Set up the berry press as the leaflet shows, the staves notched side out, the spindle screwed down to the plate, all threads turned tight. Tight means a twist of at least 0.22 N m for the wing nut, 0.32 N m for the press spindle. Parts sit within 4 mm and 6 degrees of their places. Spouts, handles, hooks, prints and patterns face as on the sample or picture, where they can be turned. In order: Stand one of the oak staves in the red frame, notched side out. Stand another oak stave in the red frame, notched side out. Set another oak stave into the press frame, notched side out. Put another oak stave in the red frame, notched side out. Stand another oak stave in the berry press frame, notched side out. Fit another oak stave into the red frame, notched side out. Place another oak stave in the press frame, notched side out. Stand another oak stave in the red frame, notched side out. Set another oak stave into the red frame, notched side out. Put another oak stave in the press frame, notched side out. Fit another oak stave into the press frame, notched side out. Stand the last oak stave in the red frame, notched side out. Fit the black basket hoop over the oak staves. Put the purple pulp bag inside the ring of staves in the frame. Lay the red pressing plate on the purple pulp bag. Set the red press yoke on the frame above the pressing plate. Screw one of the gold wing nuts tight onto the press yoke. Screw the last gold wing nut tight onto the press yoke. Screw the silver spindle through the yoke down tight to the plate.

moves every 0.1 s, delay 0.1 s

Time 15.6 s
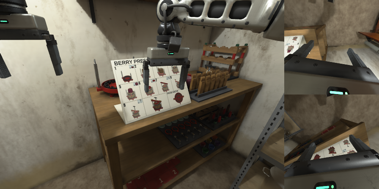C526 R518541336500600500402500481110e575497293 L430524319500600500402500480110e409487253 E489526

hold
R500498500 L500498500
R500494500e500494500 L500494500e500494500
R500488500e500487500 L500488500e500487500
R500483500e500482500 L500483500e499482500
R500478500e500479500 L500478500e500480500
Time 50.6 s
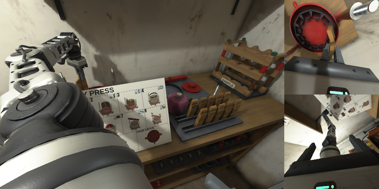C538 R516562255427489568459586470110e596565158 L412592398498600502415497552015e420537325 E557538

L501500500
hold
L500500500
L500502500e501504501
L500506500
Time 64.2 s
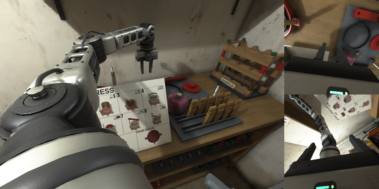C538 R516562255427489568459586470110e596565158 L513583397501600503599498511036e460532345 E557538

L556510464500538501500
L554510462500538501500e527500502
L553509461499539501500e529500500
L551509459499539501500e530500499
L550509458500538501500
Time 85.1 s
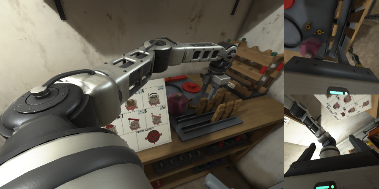C538 R516562255427489568459586470110e596565158 L579593359501600500529500404036e510534335 E557538

L499537501
L500533501
L500520500
hold
hold
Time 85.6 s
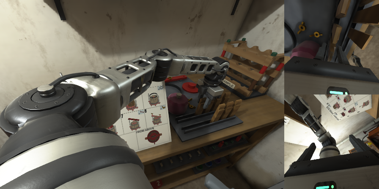C538 R516562255427489568459586470110e596565158 L579608359500600500530500405036e512541334 E557538

hold
L500500500
hold
L500500500500500500464
hold
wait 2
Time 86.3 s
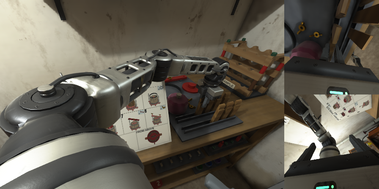C538 R516562255427489568459586470110e596565157 L579608359500600500530500405015e511541334 E557538

L500492500
L500478500
L494463503501496500500
L484455508501491500500
L474452514500486499500
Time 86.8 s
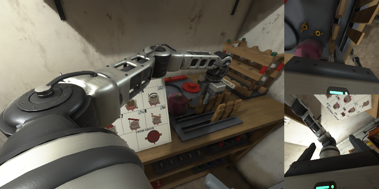C538 R516562255427489568459586470110e596565158 L577597360500600501534501406015e507534337 E557538

L466452518500482498500
L462454520500480498500
L460455521500480499500
L458460524500479499500
L455467528501479499500e465487505
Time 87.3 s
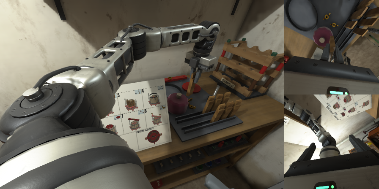C538 R516562255427489568459586470110e596565157 L558571370503600502564500423015e487524344 E557538

L452475532501480499500e465490503
L450483535501481499500
L450491537500482499500
L450497539500483499500
L451503540501484500500
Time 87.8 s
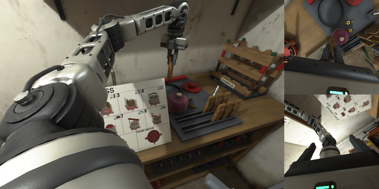C538 R516562255427489568459586470110e596565158 L531561389505600504587498451015e470522345 E557538

L451508541501485501500
L451512540501486501500
L451513538501486500500
L448514534501485500500
L445515529501484500500
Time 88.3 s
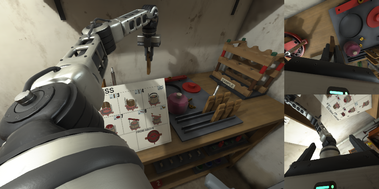C538 R516562255427489568459586470110e596565157 L505566410503600506597498477015e466525345 E557538

L443516521501482500500
L441517510500481500500
L441517498498480500500
L442517485497479499500
L445516474497480500500
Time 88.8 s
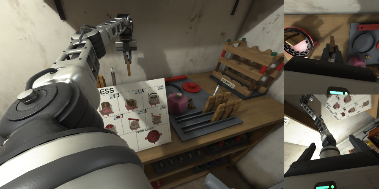C538 R516562255427489568459586470110e596565157 L473575416501600506599498512015e450530342 E557538

L447515467497480500500
L452517467497481500500
L458521470497484500500e461513474
L470523478497489500500e475512480
L485524489498494500500
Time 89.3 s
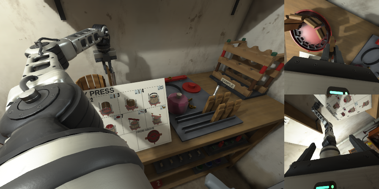C538 R516562255427489568459586470110e596565158 L447585400500600501590500545015e425536330 E557538

L495519496
L499510499500499500500
L500502500
hold
hold
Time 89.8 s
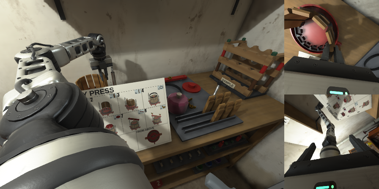C538 R516562255427489568459586470110e596565158 L445592398500600500588500548015e424537329 E557538

L500504500
L500509500
L500511500
L500511500500501500500
L500511500
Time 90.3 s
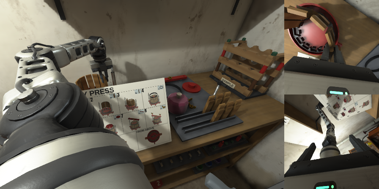C538 R516562255427489568459586470110e596565158 L445596398500600500588500548015e424537329 E557538

L500510500
L500506500
hold
hold
hold
L500502500500500500521
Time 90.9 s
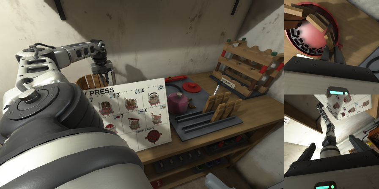C538 R516562255427489568459586470110e596565158 L445598398500600500588500547015e424537329 E557538

hold
hold
L500500500
L500490500
L500474500
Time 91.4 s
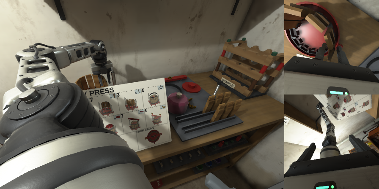C538 R516562255427489568459586470110e596565158 L445597398500600500588500547036e424537329 E557538

L501464500500501500500
L503463501500502500500
L510468506501509499500
L521473513503520499500
L530479519505529499500
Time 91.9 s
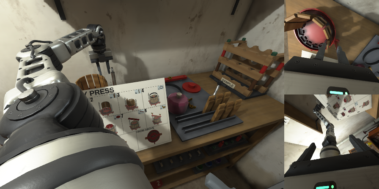C538 R516562255427489568459586470110e596565158 L450580401501600502594498533036e427535331 E557538

L536484522506534499500
L540487521507536499500
L542488517507537500500
L543488511508538501500
L545489505509538502500
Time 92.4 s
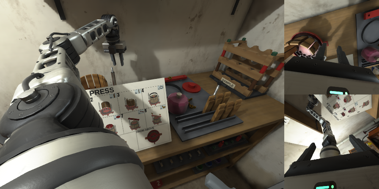C538 R516562255427489568459586470110e596565158 L471572410507599512594497467036e439532338 E557538

L547490498509537502500
L549491491509536503500e507496503
L549491485509536504500e505496502
L549490480510536504500e505497501
L548489477510536505500e505497501
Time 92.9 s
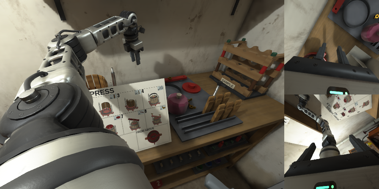C538 R516563255427489568459586470110e596565157 L497567404513597522551513415036e443531340 E557538

L546488474511536506500e506496502
L545488471511535506500
L543487469511535507500
L542486469511535508500
L541486468512534509500
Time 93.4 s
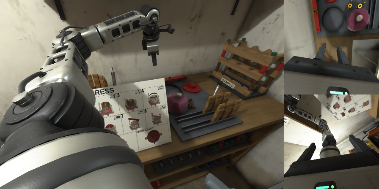C538 R516562255427489568459586470110e596565158 L521560389519593532486535407036e448528342 E557538

L536487470511530508500
L529490475509524507500
L518493484506516505500
L508497493
hold
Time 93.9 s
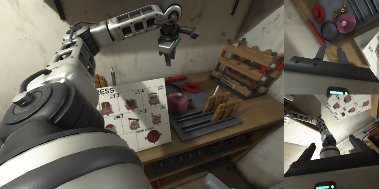C538 R516562255427489568459586470110e596565158 L534555378522590538449543426036e454526343 E557538

hold
L500500500
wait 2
Re496506497
Re493511495
Re492512495
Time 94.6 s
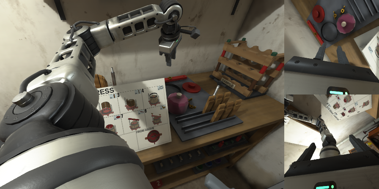C538 R516562255427489568459586470110e594568157 L534555378522590537450543425036e454526343 E557538

Re491512495
Re490513495
Re489514495
Re487516495
Re485517494
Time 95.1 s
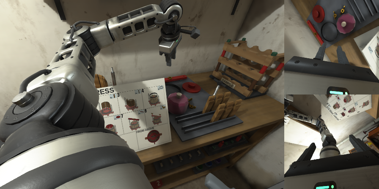C538 R516562255427489568459586470110e589575154 L534555378522590537450543425036e454526343 E557538

Re482519494
Re479521495
Re475523495
Re472525496
Re468526498
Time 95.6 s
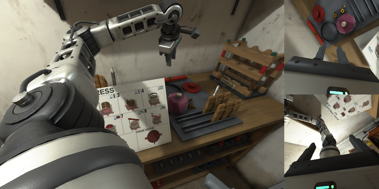C538 R516562255427489568459586470110e577586151 L534556378522590537450543425036e454526343 E557538

Re464526500
Re460526502
Re456525505
Re453523509
Re450521513
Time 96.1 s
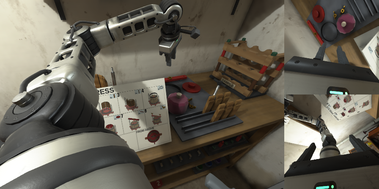C538 R516562255427489568459586470110e554600153 L534555378522590537450543425036e454526343 E557538

Re448518517
Re446514521
Re451509522
hold
Re492501505
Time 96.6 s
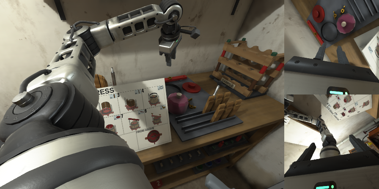C538 R516562255427489568459586470110e531606162 L534556378522590537450543425036e454526343 E557538

hold
R500500500
hold
B500500496
B500500483
B500500465
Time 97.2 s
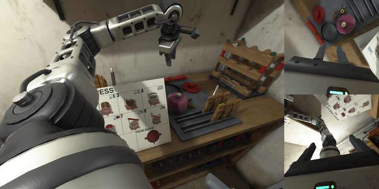C538 R516562255427489568459586470110e530606162 L534556378522590537450543425036e454526343 E557538

L502500499 B500500450
B500500440
L501500500 B500500436
B500500438
B500500447
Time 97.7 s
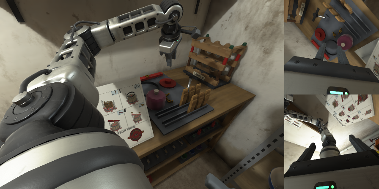C538 R516562255427489568459586470110e530606162 L534556378522590537450543425036e454526343 E557538

B500500461
L499500500 B500500479
B503500494
L498500501 B512500501
B525500501
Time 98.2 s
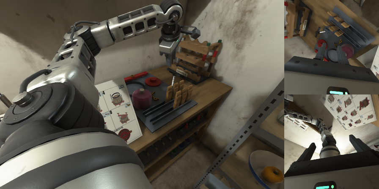C538 R516562255427489568459586470110e531607163 L534555378522590538450543425036e455526344 E557538

B538500500
B549500500
B557500500
B562500500
B563500500
